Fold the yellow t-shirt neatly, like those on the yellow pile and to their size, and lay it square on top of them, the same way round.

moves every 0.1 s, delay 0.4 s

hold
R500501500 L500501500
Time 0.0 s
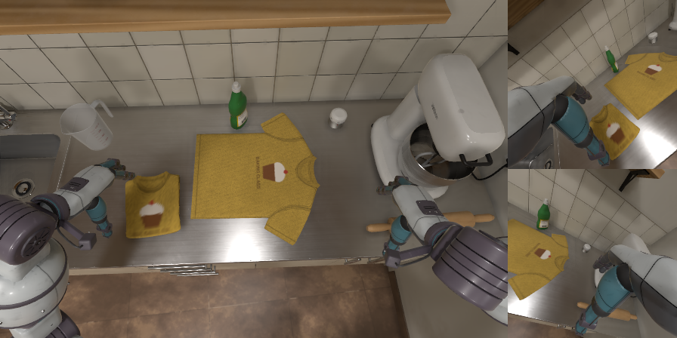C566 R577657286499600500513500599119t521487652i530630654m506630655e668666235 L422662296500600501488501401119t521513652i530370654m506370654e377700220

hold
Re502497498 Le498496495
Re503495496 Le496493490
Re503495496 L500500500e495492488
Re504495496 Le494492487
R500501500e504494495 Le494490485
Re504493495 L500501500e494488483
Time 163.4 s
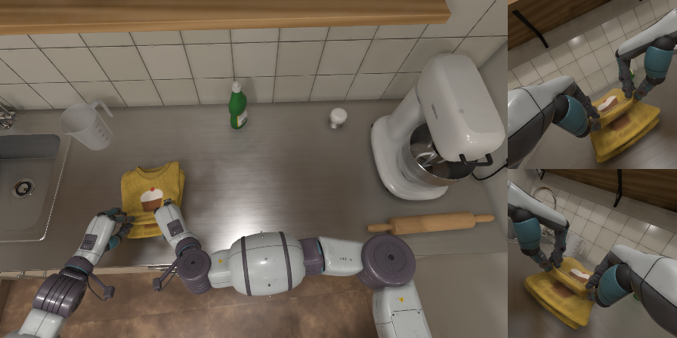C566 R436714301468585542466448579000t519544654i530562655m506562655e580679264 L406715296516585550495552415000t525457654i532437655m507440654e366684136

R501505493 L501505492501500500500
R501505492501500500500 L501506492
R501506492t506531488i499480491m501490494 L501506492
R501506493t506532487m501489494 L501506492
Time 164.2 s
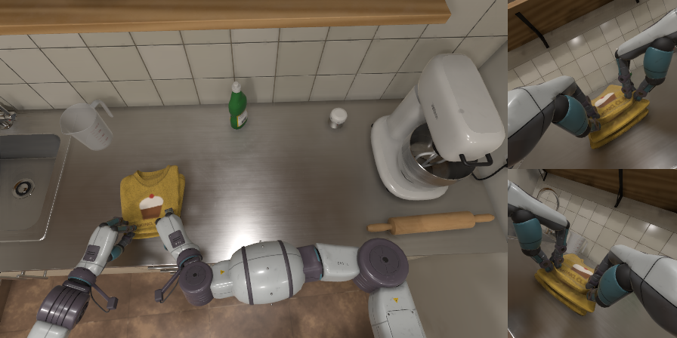C566 R437718295467584542466448578000t519544654i529562655m506562655e580688263 L407719290516584552495553415000t525457654i532437655m507440654e368687129

R500504499
hold
hold
L499504500
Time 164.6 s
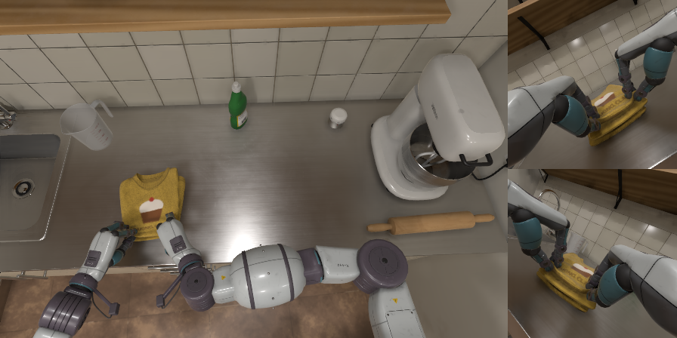C566 R437719293467584544466446577000t518544654i529562655m506562655e581689263 L408719288515583553495554416000t525456654i532437655m507439655e368688127

hold
R499502501
R499500500 L500502500
R500499500 L500500500
R500498500 L499499500
R500498500 L500499500
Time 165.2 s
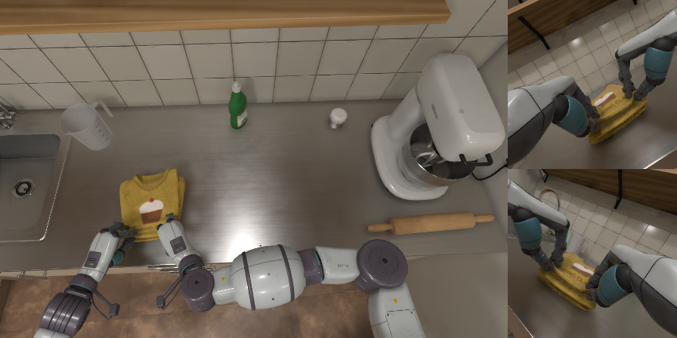C566 R437719293467584544466446577000t518544654i529562655m506562655e581689263 L408720288515584553495554416000t525456654i532437655m507439655e368688127

hold
hold
hold
R500499499t506531488i499481492m500491495e500495501 L499499499t500469487i497520491m500508495
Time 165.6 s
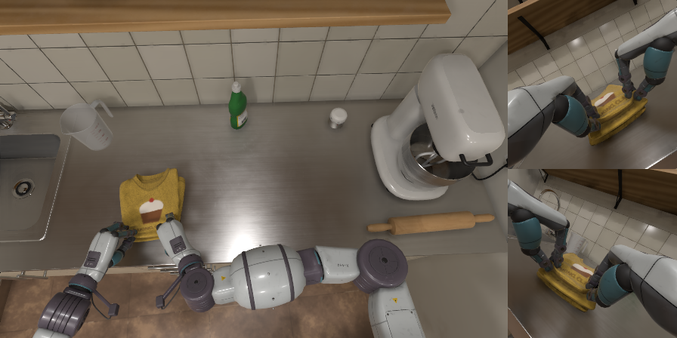C566 R437718293467584543466447578000t518544654i529562655m506562655e581689263 L408719287515584553495554416000t525456654i532437655m507440654e368687127

R500497498t505517494i500495497m500501498 L500497498t498483493i498506497m499497498
R500496497t503498499i500513500m500513500 L500496497t497501498i499489499m499483501
R501495497t503490500i500519500m501519501 L500495497t497510499i500483499m499479501e501501497
R501494497t502487501i499519501m500516500 L500495497t497513500i500484499m500483500e501500498
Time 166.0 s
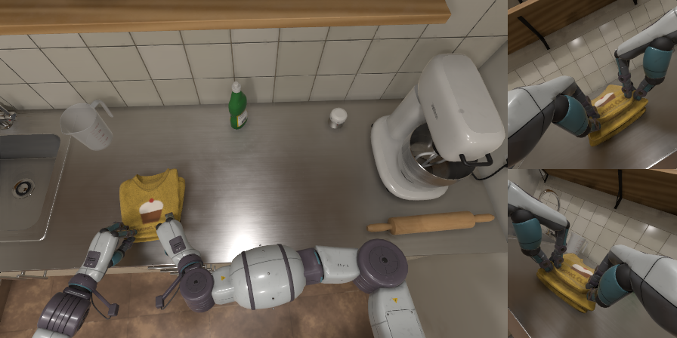C566 R437718292467584543466447578000t518544654i530562655m506562655e581688263 L408719287515584552495554416000t525456654i531437655m507440654e368687127

R501494496i500511500 L501495496i500488500m500492500e501498498
R501495496499500500500t500497500i500503500m500502500 L501495496499500500500t500503500i500496500m500499500e500496497
R501495496i500499499 L501495496i500500501e500496497
R501495496499500500500 L501495496499501499500t500499500i500502500e500496497
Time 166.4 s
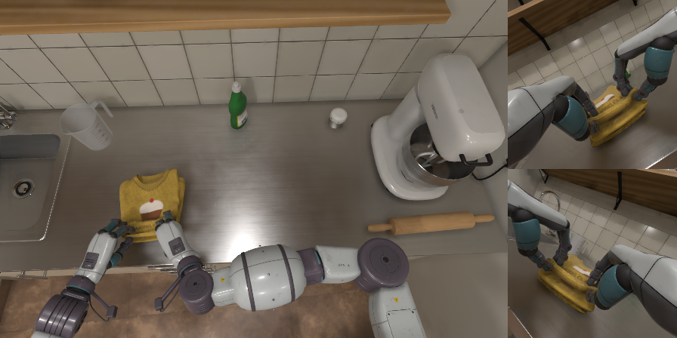C566 R437716291467584543466447578023t522537653i530580655m506580655e581687263 L408717286515584552495554416023t521463653i530421654m506419655e369687126

R501495495 L500495495e501497496
R501496495498500499500 L500496495498500500500e501500497
R501496495 L500496495e501499497
R501497496499500500500 L500497496e501498498
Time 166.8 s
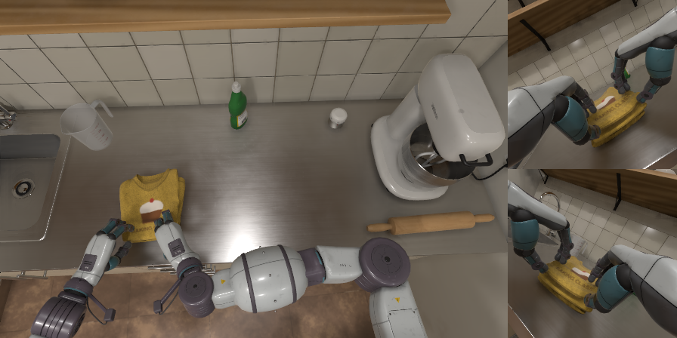C566 R438713289467585542466448578028t522534653i530582655m506582655e581686264 L408714284516584551494553415029t521467653i530418655m506418655e369685124

R501498497 L500498497
L501499498
hold
hold
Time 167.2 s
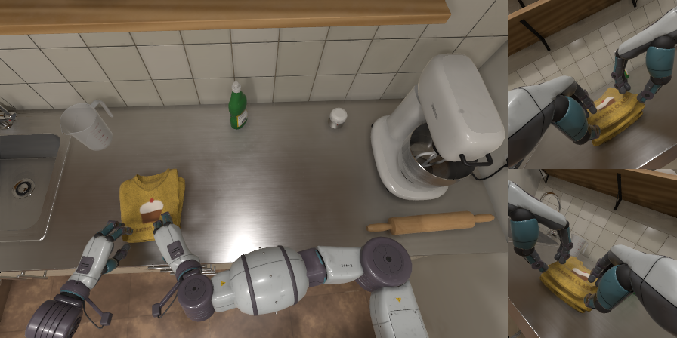C566 R438712287468585541466449579028t522534653i530582654m506582655e581685264 L408713282516585550494551414028t521466653i530419654m506418655e369685122

hold
R502499500500499500500 L499499500499500500500
R504498501499498500500 L497498499
R508496503499496499500 L495497498499500500500
R512494506499494499500 L492495497499500500500
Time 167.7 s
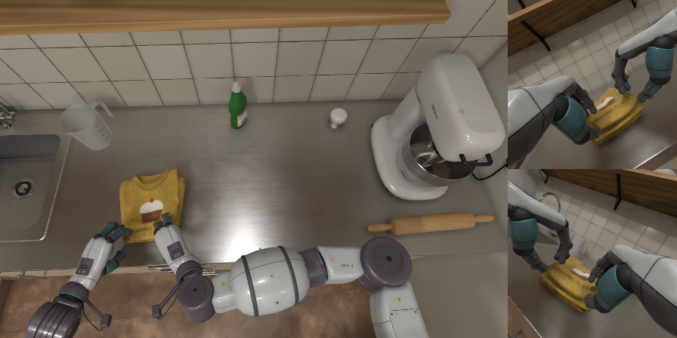C566 R439712287468586540466450579028t522534653i530582654m506582655e581685264 L408712281516585550494551414028t521466653i530419654m506418655e369685122

R518492509498491499500e532488501 L488492496498500500500
R521492510497489499500 L486491495497500500500
R523491512497488499500 L484490495497501500500
R523492513497487499500 L482491496497501500500
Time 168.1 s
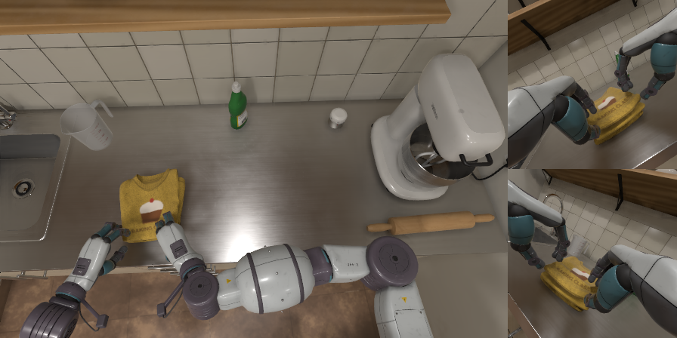C566 R441710287467586538461451578028t522534653i530582654m506582655e584684264 L407711281516586549495550413028t521466653i530419654m506418655e369684122

R521493515497487499500e535482496 L481491497497500499500e500499498
R518495516496486499500 L481493497497500500500e500500498
R515496516496486499500 L480495497497500500500
R513498517497487499500e518475496 L480497498496501500500
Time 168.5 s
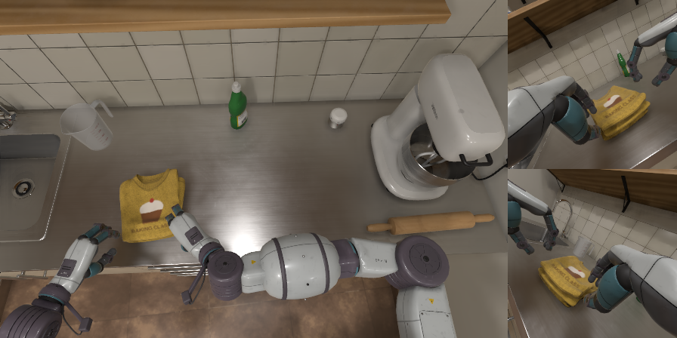C566 R451707293463588528446455571028t522534653i530582654m506582655e603678264 L399707278516588545494546411028t521466653i530419654m506418655e370679119

R510497517499487498500e513469496 L480496500497502501500e499502504
R508500517500486498500 L480500500498502502500e499505504
R507504518500486498500 L480502500499502503500e500507503
R506502520501487498500 L480499501499503503500
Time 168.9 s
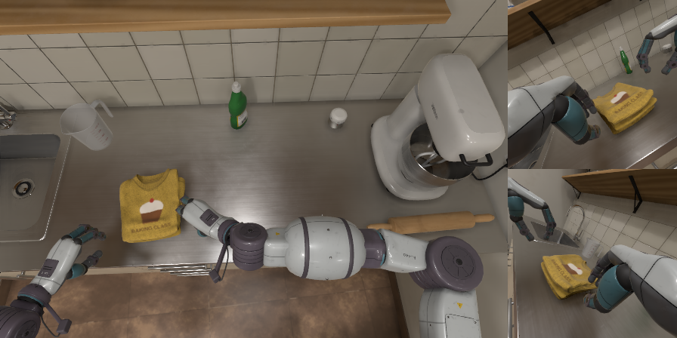C566 R458705299461590517432459561028t522534653i530582654m506582655e613668262 L391704277517590540493542409028t521466653i530419654m506418655e370679119

R506502520501488498500 L480499501499503503500
R505507520501488498500e495506502 L480502500499502503500
R504505522502488499500 L480500502499502503500
R504509522502487498500 L480500503499503503500
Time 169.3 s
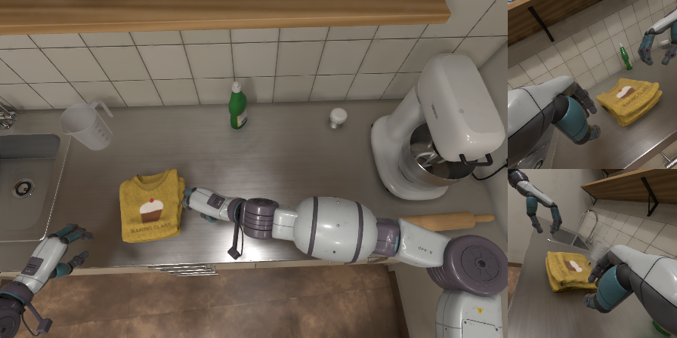C566 R460705307461591511420461544028t522534653i530582654m506582655e614655261 L382704277515591538488540409028t521466653i530419654m506418655e369681121

R503510524502486498500 L479499504499503503500
R501512523502486498500 L477499503499502503500
R501512523502487498500e476529503 L478500503499502502500
R500511522502488498500 L480500503499502502500
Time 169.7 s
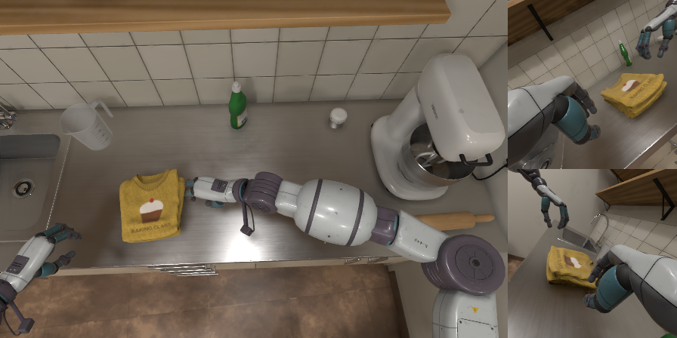C566 R463709316462592506412462528028t522534653i530582654m506582655e612664263 L373704277512593536483538409028t521466653i530419654m506418655e369682124

R500511519502490498500 L483500503499502502500
R500510515502493499500 L486500503500502502500
R500507510501495499500 L491500502500501502500
R500504506 L495499501
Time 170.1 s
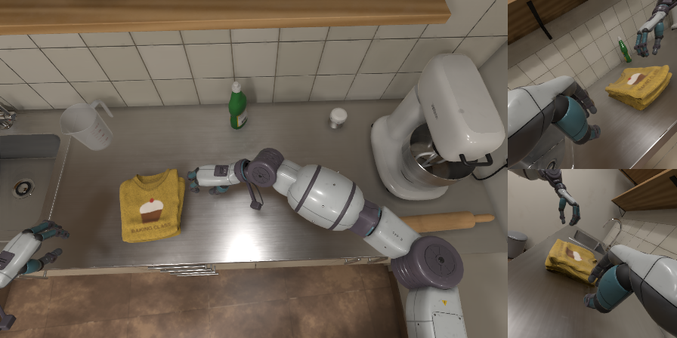C566 R463714326464593501407464509028t522534653i530582654m506582655e602679264 L363704278511593534478536409028t521466653i530419654m506418655e367682128

R500501503501499499500 L498499500
R500500501
hold
hold
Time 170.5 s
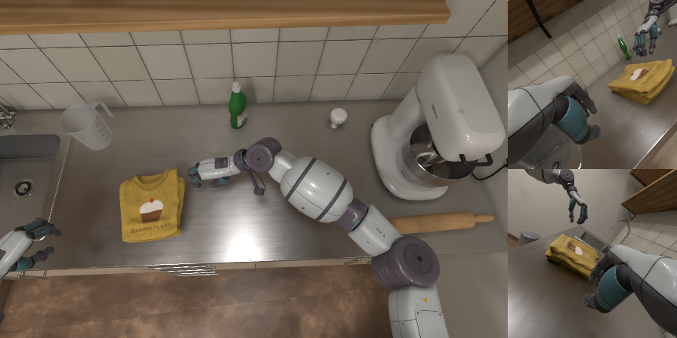C566 R463717330466594499406466500028t522534653i530582654m506582655e594683264 L359704279509594534476535409028t521466653i530419654m506418655e367681130

R500501500t500499500i500501500m500501500
R501501501500499499500t500496500i500504500m500505500
R501503502500498498500t500492500i500508500m500508500
R501505502500497497500t500490500i500510500m500510500
R502506502500497496500t500489500i500511500m500511500e491491502
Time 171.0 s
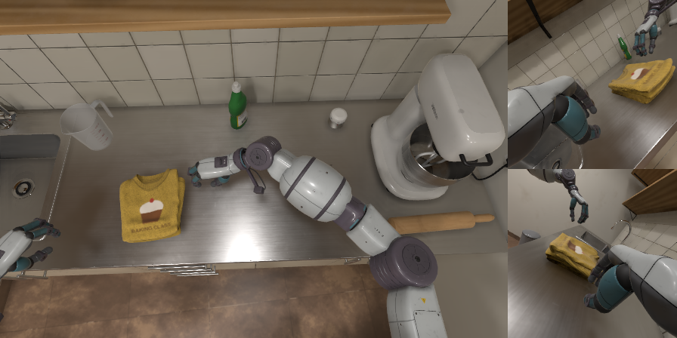C566 R463717331466594500406466500028t522534653i530582654m506582655e594683264 L359704279509594534476535409028t521466653i530419654m506418655e367681130

R503506503500497495500t500489500i500511500m500511500e491487502
R503505503501496495500t500489500i500511500m500511500e489487502
R502507502500496495500t500489500i500510500m500510500e488489501
R502506503500497496500t500489500i500510500m500511500
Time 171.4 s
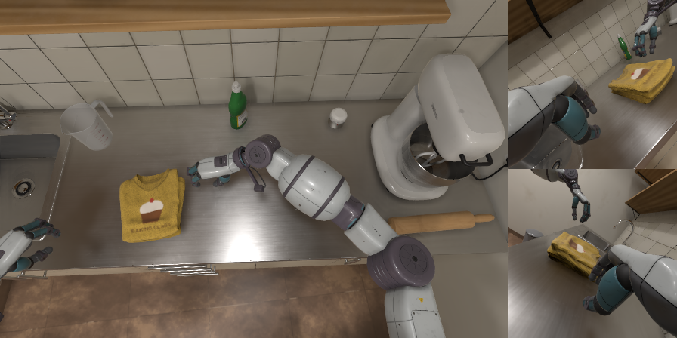C566 R464719331469595498405469496046t521525653i530592654m506592655e591681264 L359704279509594534476535409028t521466653i530419654m506418655e367681130

R502507503500497496500t500489500i500511500m500511500
R502507503501496495500t500489500i500511500m500511500
R502506503501496495500t500489500i500511500m500511500
R502506502500497496500t500489500i500510500m500511500
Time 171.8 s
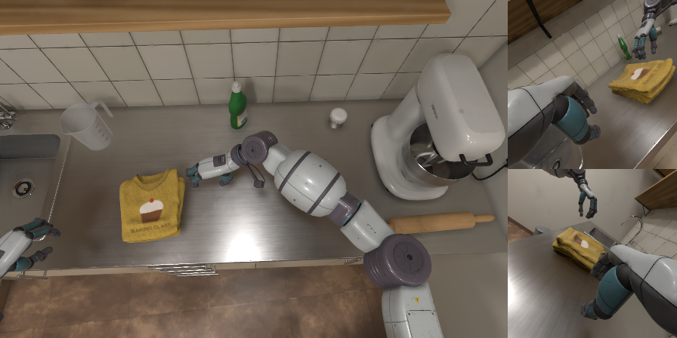C566 R465722332476597497403476491074t521511653i530605655m506605655e586677265 L359704279509594534476535409028t521466653i530419654m506418655e367681130

R502505502500497496500t500489498m500510499
R502504502t500492498i500505500m500509499
R501502501500499498500i500505499
R500501501i500504499
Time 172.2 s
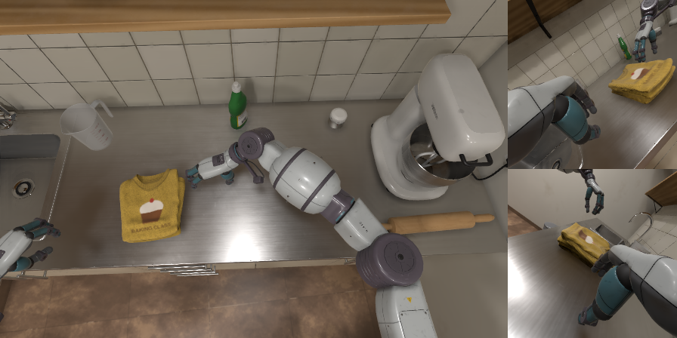C566 R466725334482598497403482486099t521498654i530618655m506618655e582676265 L359704279509594534476535409028t521466653i530419654m506418655e367681130

hold
hold
hold
hold
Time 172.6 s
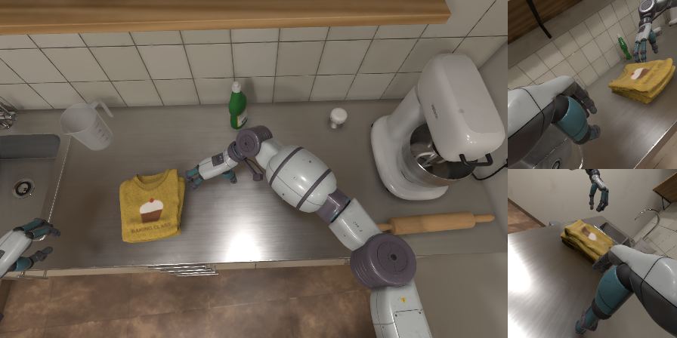C566 R467726334486599497402486483119t521487652i530628654m506630654e578676265 L359704279509594534476535409028t521466653i530419654m506418655e367681130

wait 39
R499499500
R497499499
R495500499
R495501499
R495500499
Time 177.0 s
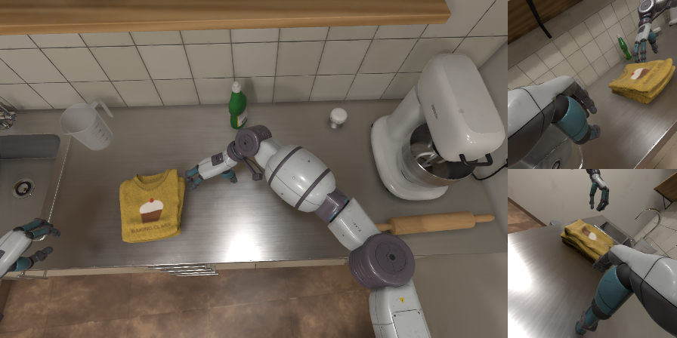C566 R467726334486599497402486483119t521487652i530630654m506631654e578676265 L359704279509594534476535409028t521466653i530419654m506418655e367681130

R495500500
R494499500
R494499499
R494498498
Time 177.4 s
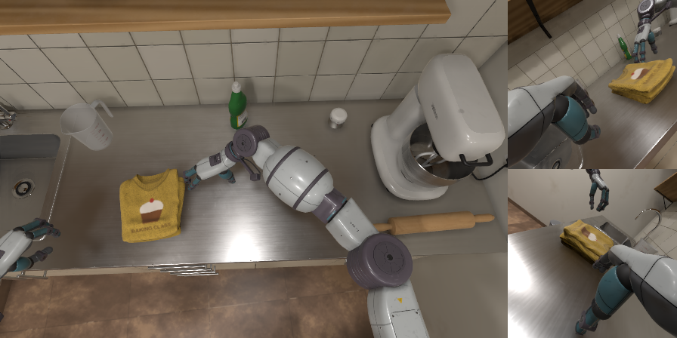C566 R465726334487599497402486483119t521487652i530630654m506631654e576676264 L359704279509594534476535409028t521466653i530419654m506418655e367681130

R495497499
R496497500
R496497500
R495498499
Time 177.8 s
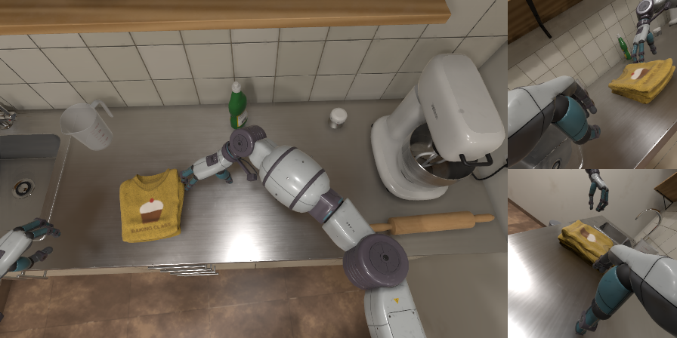C566 R463726333486599497402486483119t521487652i530630654m506631654e573675264 L359704279509594534476535409028t521466653i530419654m506418655e367681130

R495498499
R495498499
R494498499
R495498499
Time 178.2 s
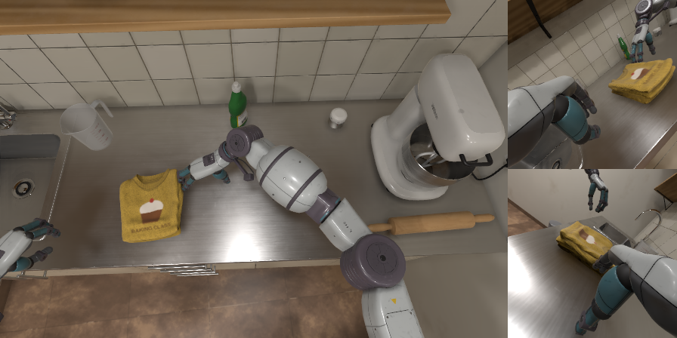C566 R461725333486599497402486483119t521487652i530630654m506631654e571675264 L359704279509594534476535409028t521466653i530419654m506418655e367681130

R497499500
R499499500
Re501496500
R500500500
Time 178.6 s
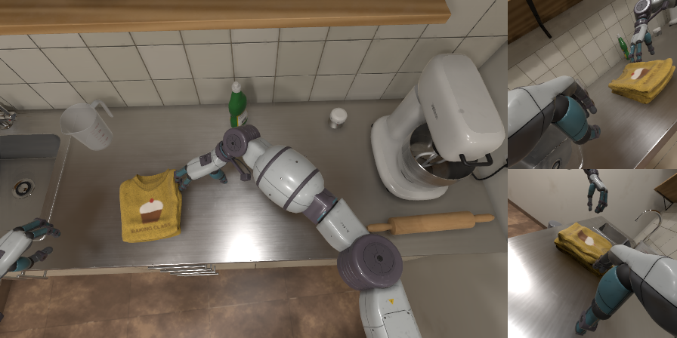C566 R458724333486599497402486483119t521487652i530630654m506631654e569674264 L359704279509594534476535409028t521466653i530419654m506418655e367681130

hold
hold
hold
hold
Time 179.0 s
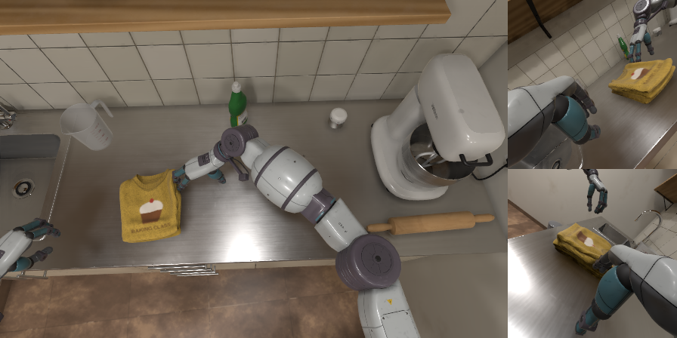C566 R458723333487599497402486483119t521487652i530630654m506631654e569673264 L359704279509594534476535409028t521466653i530419654m506418655e367681130

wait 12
R501501500
R502502500
R504503501
R507504501
R510503500
R512502499
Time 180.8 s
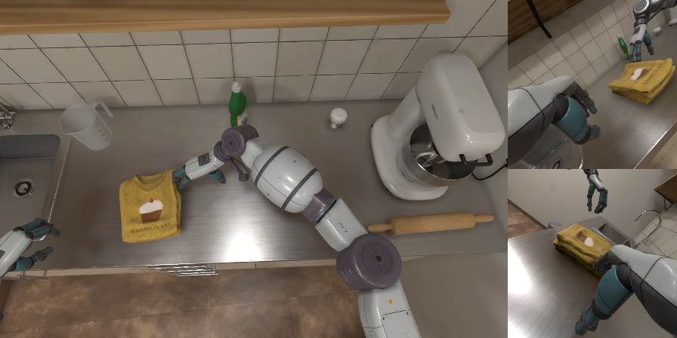C566 R458724333486599497402486483119t521487652i530630654m506631654e570674264 L359704279509594534476535409028t521466653i530419654m506418655e367681130

R511501499
R510500498
R508500494
R508500492
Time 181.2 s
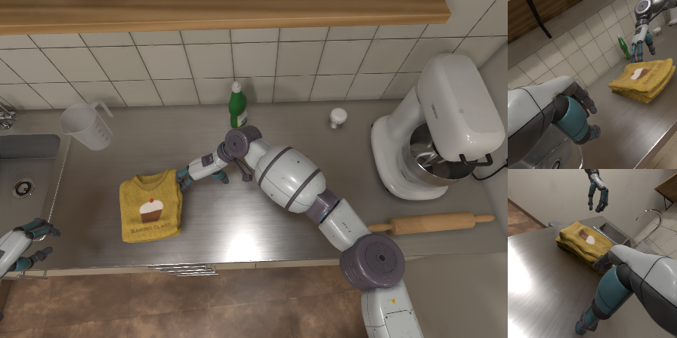C566 R461725333487599497402486483119t521487652i530630654m506631654e574675264 L359704279509594534476535409028t521466653i530419654m506418655e367681130

R507500490
R507500489e517496501
R505500488
R504500489
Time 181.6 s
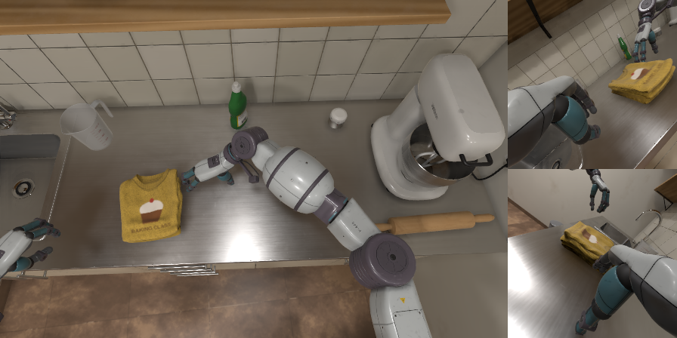C566 R466725331486599497402486483119t521487652i530630654m506631654e581675265 L358704279509594534476535409028t521466653i530419654m506418655e367681130

R502500491
R502500495
R501500498
hold
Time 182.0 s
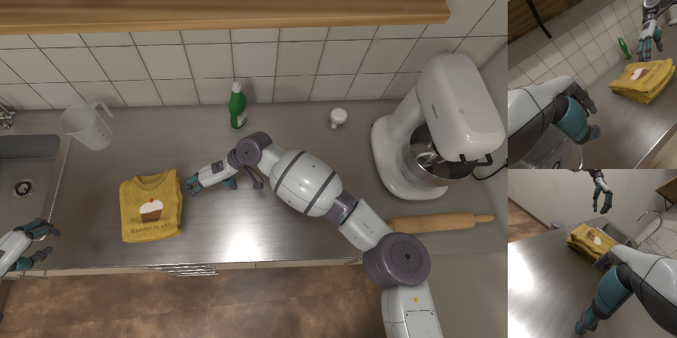C566 R468725326487599497402486483119t521487652i530630654m506631654e588674265 L359704279509594534476535409028t521466653i530419654m506418655e367681130

hold
hold
hold
hold
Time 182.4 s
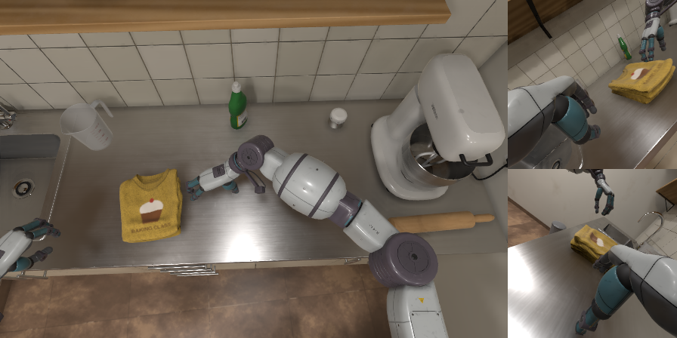C566 R469725324486599497402486483119t521487652i530630654m506631654e590674265 L359704279509594534476535409028t521466653i530419654m506418655e367681130

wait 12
R499500500
R497500499
R495500499
R495500499
R495500499
R495500499
R494500499
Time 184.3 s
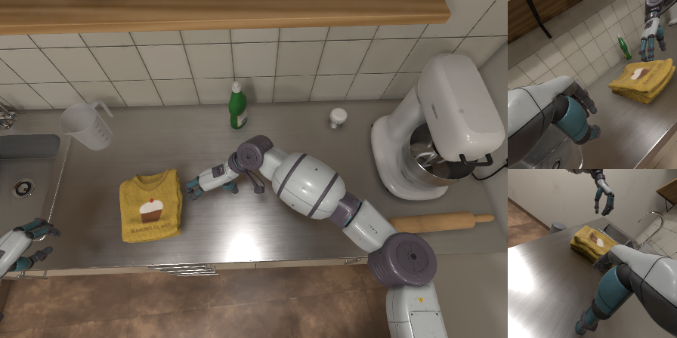C566 R468725324486599497402486483119t521487652i530630654m506631654e588675265 L359704279509594534476535409028t521466653i530419654m506418655e367681130

R494499499
R494499499
R495499500
R495499500
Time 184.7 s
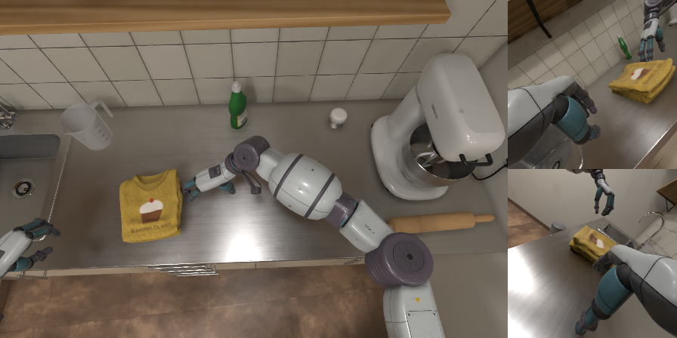C566 R466725324486599497402486483119t521487652i530630654m506631654e587675265 L359704279509594534476535409028t521466653i530419654m506418655e367681130

R495498499
R495497499
R495498499
R494498499
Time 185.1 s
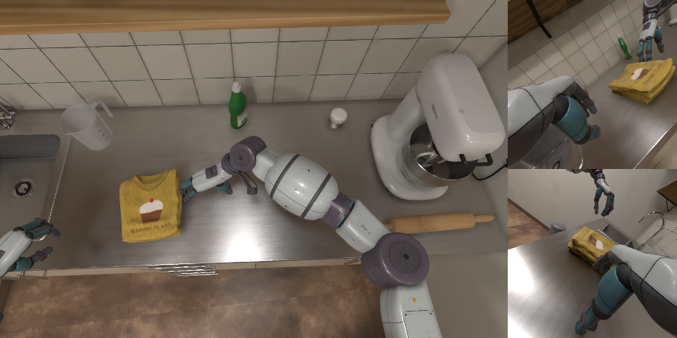C566 R463725323486599497402486483119t521487652i530630654m506631654e584675265 L359704279509594534476535409028t521466653i530419654m506418655e367681130

R494499499
R495499499
R496499499
hold
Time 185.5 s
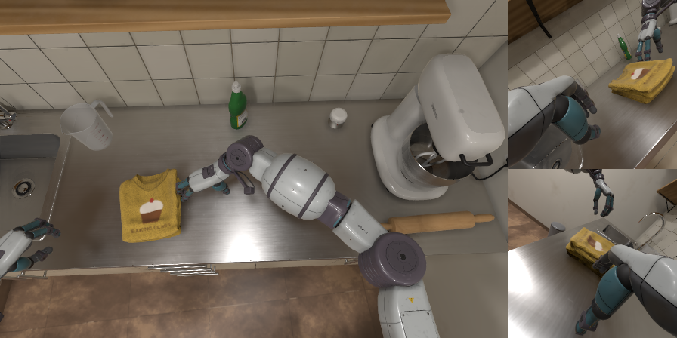C566 R461724323486599497402486483119t521487652i530630654m506631654e582674265 L359704279509594534476535409028t521466653i530419654m506418655e367681130

R499500500
hold
hold
hold
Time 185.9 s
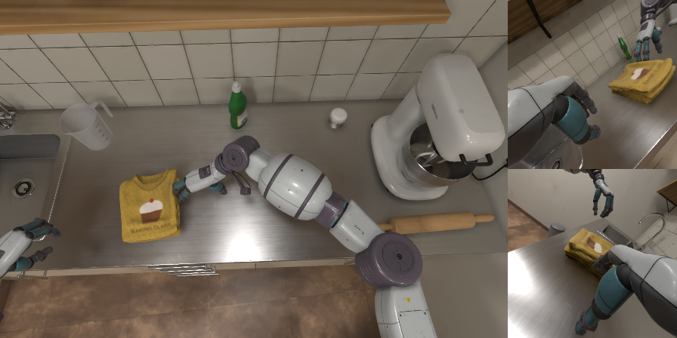C566 R459723322486599497402486483119t521487652i530630654m506631654e581674265 L359704279509594534476535409028t521466653i530419654m506418655e367681130

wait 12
R501500501
R502501501
R505502501e505497500
R507502501
R510500501
R513500501
R514499502
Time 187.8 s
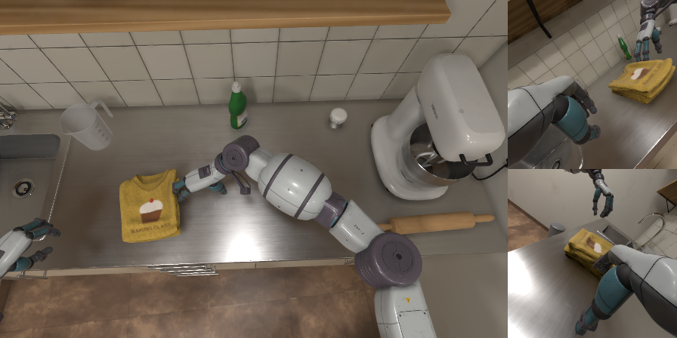C566 R459724323486599497402486483119t521487652i530630654m506631654e582674265 L359704279509594534476535409028t521466653i530419654m506418655e367681130

R513499502500501500500
R512497501500502501500
R512494501500502501500
R511491502500503501500
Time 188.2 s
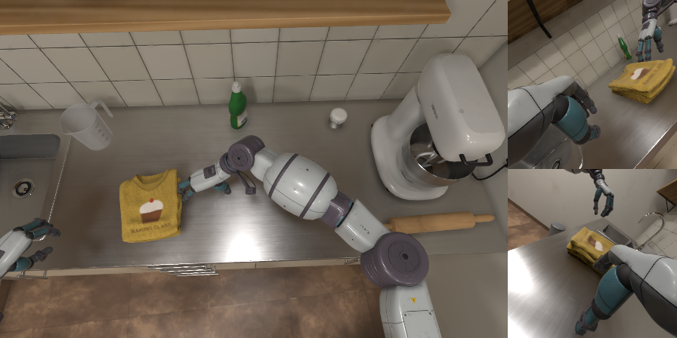C566 R464724324486599497402486483119t521487652i530630654m506631654e586674265 L359704279509594534476535409028t521466653i530419654m506418655e367681130

R510490502500503501500
R509489502500503501500e512490500
R508487500499502501500
R507487500499502501500
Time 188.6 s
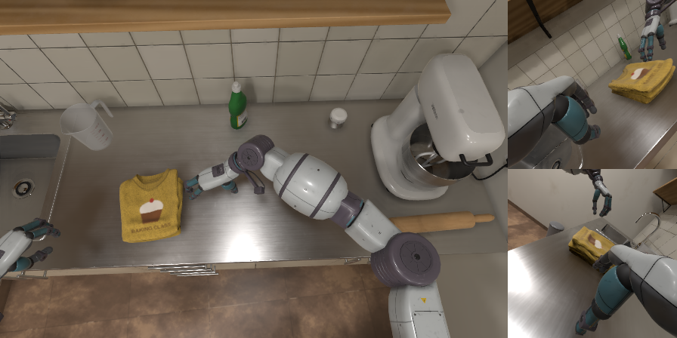C566 R469722324485599498402485486119t521487652i530630654m506631654e593673265 L359704279509594534476535409028t521466653i530419654m506418655e367681130

R505490500
R502493500500501500500
R501496501
hold
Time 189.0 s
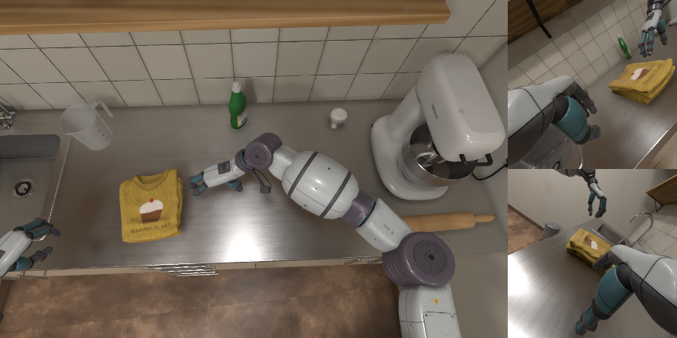C566 R473717325484599498402484490119t521487652i530630654m506631654e598670265 L359704279509594534476535409028t521466653i530419654m506418655e367681130

hold
hold
hold
hold
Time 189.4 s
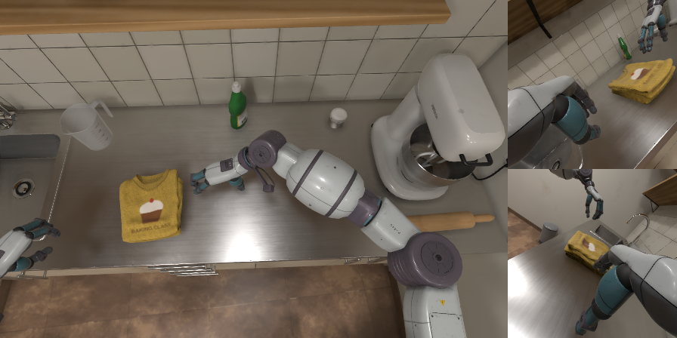C566 R474714325483599498402483491119t521487652i530630654m506631654e599669265 L359704279509594534476535409028t521466653i530419654m506418655e367681130

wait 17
R500502502
R499505505500499500500
R496509508500498500500
R494512510500497499500
R492513511500497498500
R492512510501497498500
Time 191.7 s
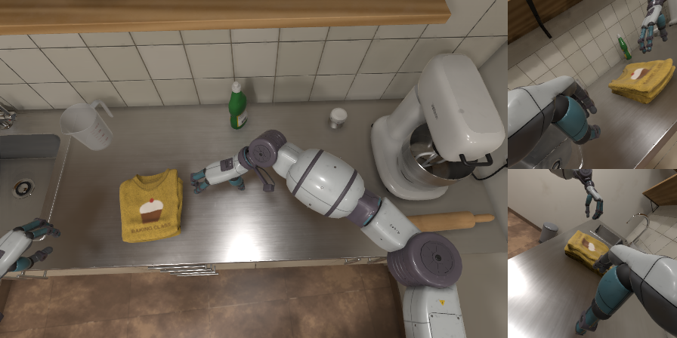C566 R474715326483599498402483491119t521487652i530630654m506631654e598670265 L359704279509594534476535409028t521466653i530419654m506418655e367681130

R491511508501497499500
R490511507500497499500
R489511506
R489510505501499499500e482500499
